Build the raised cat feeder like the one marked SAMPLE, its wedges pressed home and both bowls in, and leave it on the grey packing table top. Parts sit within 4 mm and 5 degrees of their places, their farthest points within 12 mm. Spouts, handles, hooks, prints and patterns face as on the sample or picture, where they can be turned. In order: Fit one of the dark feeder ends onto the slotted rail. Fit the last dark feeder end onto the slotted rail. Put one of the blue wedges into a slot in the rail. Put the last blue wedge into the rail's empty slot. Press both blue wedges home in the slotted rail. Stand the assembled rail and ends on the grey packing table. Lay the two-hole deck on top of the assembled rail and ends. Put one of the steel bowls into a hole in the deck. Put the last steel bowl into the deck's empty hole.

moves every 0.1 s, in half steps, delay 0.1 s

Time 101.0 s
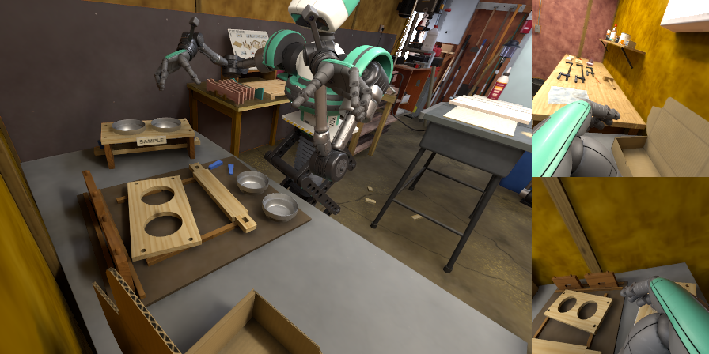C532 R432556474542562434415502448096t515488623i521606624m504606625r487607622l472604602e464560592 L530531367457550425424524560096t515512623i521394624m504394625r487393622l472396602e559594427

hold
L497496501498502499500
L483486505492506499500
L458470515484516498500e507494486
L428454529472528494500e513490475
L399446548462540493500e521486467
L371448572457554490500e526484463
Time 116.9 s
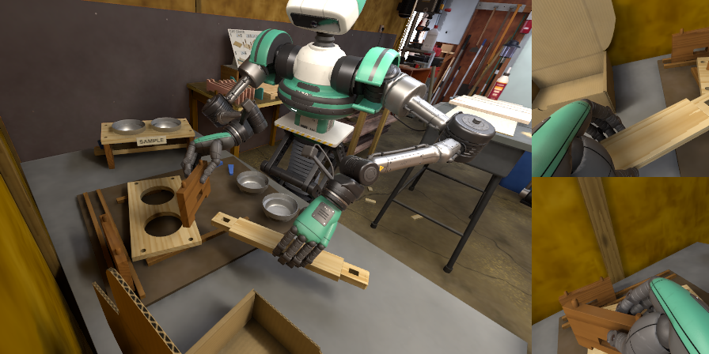C532 R466586379490564424401491505010t516535624i520561625m503558625r488555622l473556609e463582489 L521603349466593515547503588046t515483624i521422625m504423625r488424622l472425610e627550397

B500502487
Lt499462487m501511498 B499504472
L499498502 B499507456
B499509442
B499511432
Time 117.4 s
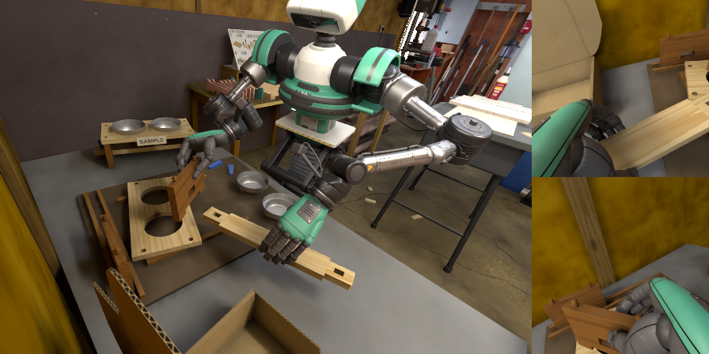C532 R459586385485564425401491512010t516535624i520561625m503558625r488555622l473556609e464582495 L512603351467593517553503585046t514483624i521422625m504423625r488424622l472424610e621550392

B499512425
L500498500t501462488i499521496m501510498 B499512423
B499511424
Rt495537481m502486493r501492497 B499510430
B499509440
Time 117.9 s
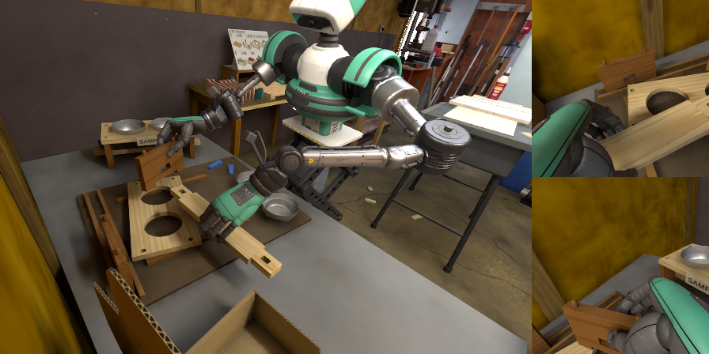C532 R437586410467564431407491536010t516535624i520561625m503558625r488555622l473556609e469582516 L480603364473593525573503568046t514483624i521422625m505423626r488423622l472424610e595550376

B499508452
Rt496539480i500479491m500487494 Lt502463489r500506499l500501500 B500505467
B500502484
Rt497540479i497482492m499488494
Rt499542478i493487494m499490495r501490495l501498499
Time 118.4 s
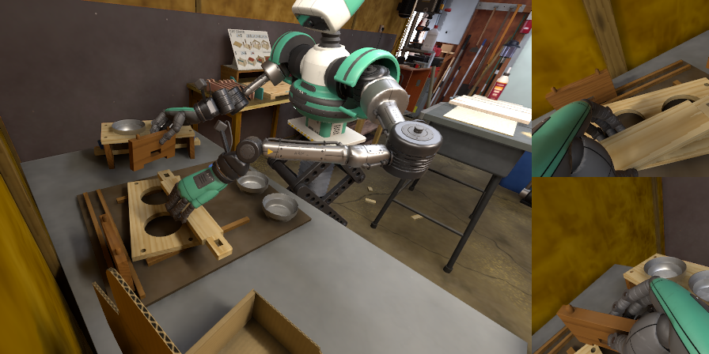C532 R427586427457564437414491550010t513531625i527556624m506557625r487557623l472557609e475582527 L462603375477593529582503557046t514483624i521422626m505423626r487424622l473424610e578550370

R502498501
Rt503542478i497484492m500489494
hold
hold
Rt503540479i501480491m501488494 Lt502464489i499520496m500509498
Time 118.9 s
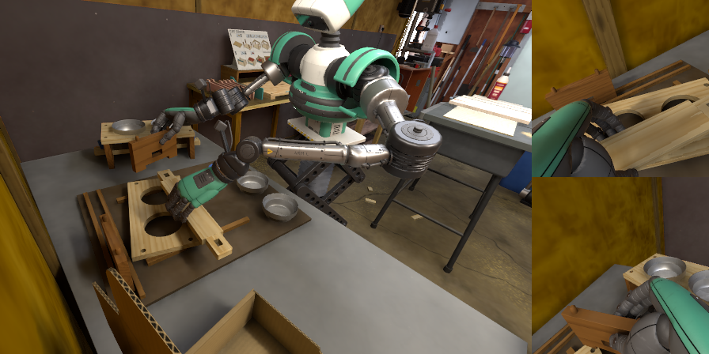C532 R428586427457564437414491550011t511533624i519559625m504558625r487556622l473556608e475582527 L462603375477593529582503557046t514483624i521422626m505423626r487424622l473424610e579550370

hold
hold
R503502491500504500500 L502498494500498500500t502463489m500510498
R508506477500510500500t504540479i497481491r502491496l499500500 L503498486
R517512455500520500500 L507500475500496500500
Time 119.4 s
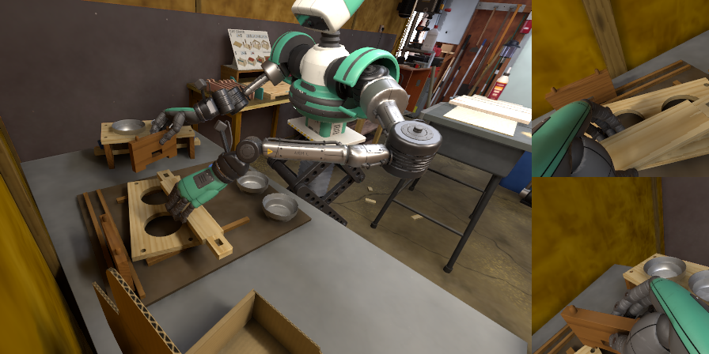C532 R428586427456564437414491550011t512532624i523558625m505557625r487556622l474556608e475582526 L462603375476593529582503557046t514483624i521422626m504423626r487424622l472424610e579550370

R523518436500528500500 L508500467500494500500
R527522427500530500500e536474392 L509500469500494500500
R524524434500526500500t505541479i494483492m500489495r501492496l500499500e528460406 L506500477500494500500
R515524459500518500500e516466440
R508522484e508482473
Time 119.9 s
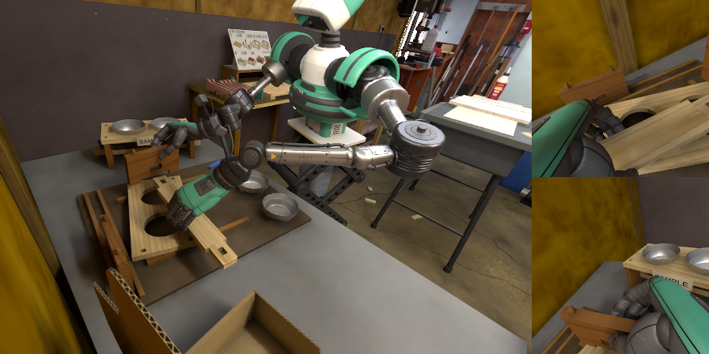C532 R432591413444564447426491567011t512532624i524558624m505557625r488556622l473556609e482578504 L464603368475593528579503561046t514483624i520422626m504423626r487424622l472424610e580550370

R503516499500502500500e500496496
Rt506541479r501495498
hold
hold
R499504502499498502500
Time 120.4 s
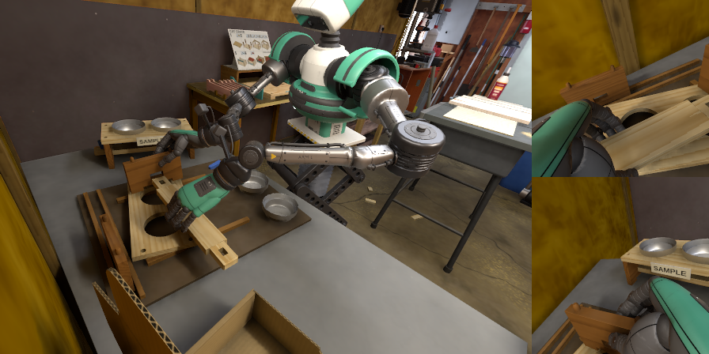C532 R433595411442564450429491570011t513533624i518559624m504557625r488555621l473555609e483576501 L464603368475593527579503561046t514483624i520422626m504423626r487424622l472424610e580550370

R497508501499496504500e492498510
R497512503498496506500e487496512
R496510500498496506500t503531487i502484494m500491496r500496498e488494510 Lt503464489l499501500
R497508501499496504500t501511497i501495499m500497499r500499500e493498508
Rt500499500i499500500m500501500r500501500l500501500e497498503
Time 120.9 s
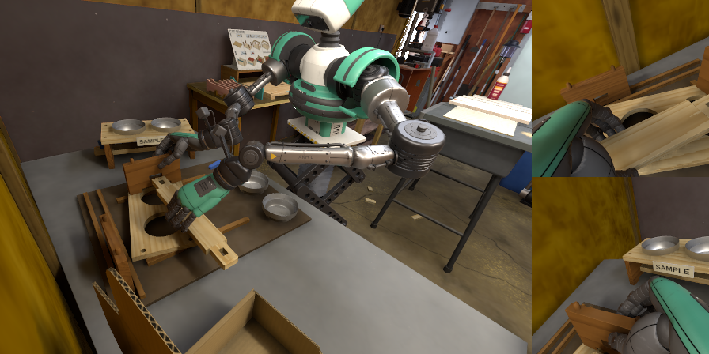C532 R432597411441561447428489568011t514533624i518560624m504557625r488555621l473555609e481575503 L464603368475593527579503561046t515483624i520422626m504423626r487424622l472424610e580550370

Ri499501500r500502500l500502500
R500502500t499499500i499502500m500502500r500502500l500503500 Lt502463488i500521495l500501500
Rt499499500i500502500m500503500r500503500l500503500
Rt499494499i500506500m500507500r500508500l500507500
Rt500489499i501513500m500511500r500510500l499510501
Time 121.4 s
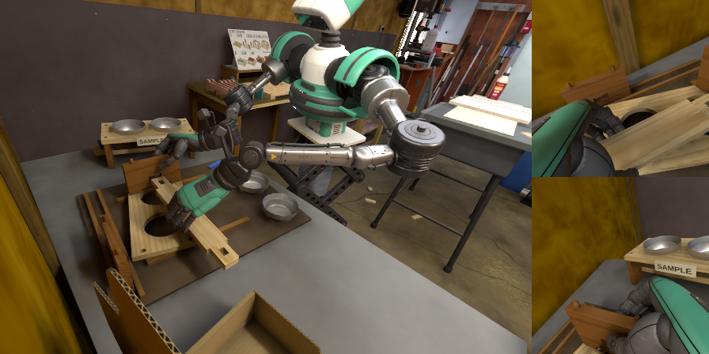C532 R432597411441561447427489568016t514530625i517562625m504560625r488557621l473558609e481575503 L464603368475593527579503561046t515483624i521422625m504423626r487424622l472425610e580550370

Rt501487500i501517500m500511500r500514501l498517501
Rt501485500i502518500m500517500r500516501l500519501
Rt501487500i502514500m500515500r500518500l500516500
Rt501492500i502507500m500511500l501509500
Ri501501500l501505499
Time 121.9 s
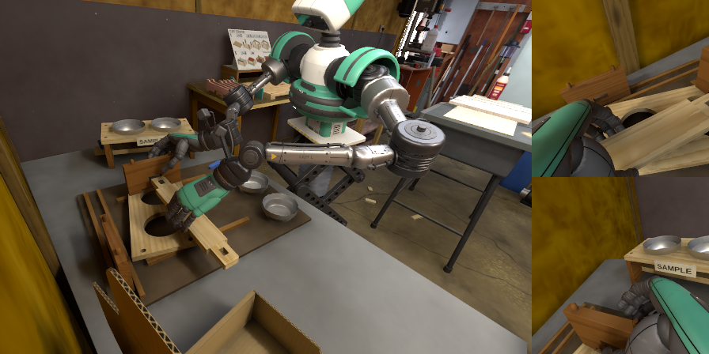C532 R432597411441561447427489568056t514512624i519585625m504581625r488579622l472582610e481575503 L464603368475593527579503561046t515483624i521422625m504423626r487424622l472425610e580550370

Ri501498500l500503499
R500496500
R500486500
R502474501e487484500
R502460501e477470498
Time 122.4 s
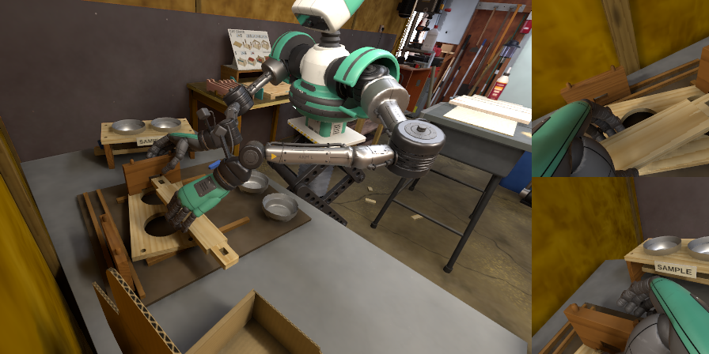C532 R432596410441561447427489568062t515508624i521585625m504585625r488585621l472588609e480575503 L464603368475593527579503561046t515483624i521422625m504423626r487424622l472425610e580550370

R499450502e473462499
R499446502502498501500e471460502 Lt501463488l501502500
R499450504504492500500e473468509
R497464509510482497500e472480524
R493478512515474495500
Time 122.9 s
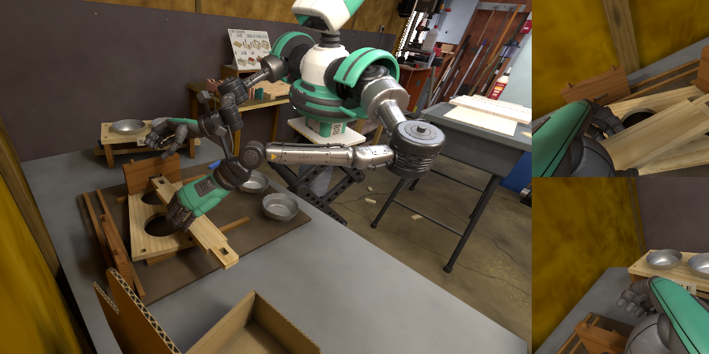C532 R432585411442561446426488566062t515508624i521585625m504585625r488585621l472588609e474566504 L464603368475593527579503561046t515483624i521422625m504423626r487424622l472425610e580550370

R490486516517468494500
R492488516519466494500
R492488516518466496500
R493488514518466496500
R493488514517466495500e475480544 L499498502
